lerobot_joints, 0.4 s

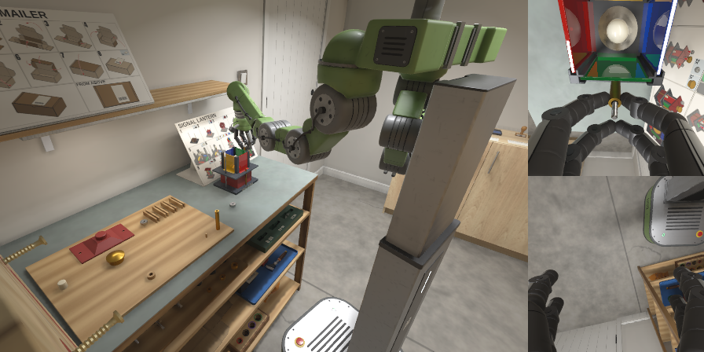R joints 73 -50 80 85 115 153 -47, 164 -464 89, 0 0 -100, 0 100 0, 126, tips 18 -74 147, 18 74 147, -18 74 147, -18 -74 147. L joints -11 39 29 45 139 138 -23, 653 39 163, 4 -21 -98, 97 25 -1, 9, tips 18 11 147, 18 -14 147, -18 -6 146, -18 6 146. Torso joints 756. Base. Camera -272 745 635, 66 -58 -48, -65 -76 3
{"right_j1.pos": 72.7, "right_j2.pos": -50.0, "right_j3.pos": 79.6, "right_j4.pos": 85.3, "right_j5.pos": 115.3, "right_j6.pos": 153.3, "right_j7.pos": -47.5, "right_grip.pos": 100, "right_thumb_x.pos": 18.4, "right_thumb_y.pos": -73.8, "right_thumb_z.pos": 146.7, "right_index_x.pos": 18.4, "right_index_y.pos": 73.7, "right_index_z.pos": 146.7, "right_middle_x.pos": -18.4, "right_middle_y.pos": 73.7, "right_middle_z.pos": 146.7, "right_ring_x.pos": -18.4, "right_ring_y.pos": -73.7, "right_ring_z.pos": 146.7, "left_j1.pos": -10.7, "left_j2.pos": 39.0, "left_j3.pos": 29.4, "left_j4.pos": 44.7, "left_j5.pos": 139.4, "left_j6.pos": 138.2, "left_j7.pos": -23.0, "left_grip.pos": 7, "left_thumb_x.pos": 18.2, "left_thumb_y.pos": 10.9, "left_thumb_z.pos": 147.0, "left_index_x.pos": 18.4, "left_index_y.pos": -14.1, "left_index_z.pos": 146.7, "left_middle_x.pos": -18.4, "left_middle_y.pos": -6.1, "left_middle_z.pos": 146.1, "left_ring_x.pos": -18.4, "left_ring_y.pos": 6.0, "left_ring_z.pos": 146.3, "t1.pos": 756.0, "forward.pos": 0.0, "left.pos": 0.0, "turn_left.pos": 0.0}

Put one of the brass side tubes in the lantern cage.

{"right_j1.pos": 72.7, "right_j2.pos": -50.0, "right_j3.pos": 79.6, "right_j4.pos": 85.3, "right_j5.pos": 115.3, "right_j6.pos": 153.3, "right_j7.pos": -47.5, "right_grip.pos": 100, "right_thumb_x.pos": 18.4, "right_thumb_y.pos": -73.8, "right_thumb_z.pos": 146.7, "right_index_x.pos": 18.4, "right_index_y.pos": 73.6, "right_index_z.pos": 146.7, "right_middle_x.pos": -18.4, "right_middle_y.pos": 73.6, "right_middle_z.pos": 146.7, "right_ring_x.pos": -18.4, "right_ring_y.pos": -73.6, "right_ring_z.pos": 146.7, "left_j1.pos": -10.7, "left_j2.pos": 39.3, "left_j3.pos": 30.0, "left_j4.pos": 44.3, "left_j5.pos": 138.7, "left_j6.pos": 139.1, "left_j7.pos": -23.6, "left_grip.pos": 14, "left_thumb_x.pos": 18.2, "left_thumb_y.pos": 17.7, "left_thumb_z.pos": 146.6, "left_index_x.pos": 18.4, "left_index_y.pos": -20.8, "left_index_z.pos": 146.3, "left_middle_x.pos": -18.4, "left_middle_y.pos": -14.2, "left_middle_z.pos": 145.6, "left_ring_x.pos": -18.4, "left_ring_y.pos": 14.8, "left_ring_z.pos": 145.8, "t1.pos": 756.0, "forward.pos": -0.1, "left.pos": -0.1, "turn_left.pos": 0.0}
